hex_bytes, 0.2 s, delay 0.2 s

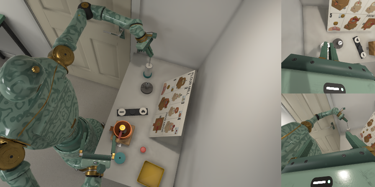R -122 826 166, 4 7 100, 98 18 -6, 110. L 126 1005 724, 48 83 -28, -51 1 -86, 7. Base. Camera 1260, 6 91 41, 100 -6 0

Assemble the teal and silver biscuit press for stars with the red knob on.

8008008008008008000007A97FD88F800800800FF9800800800
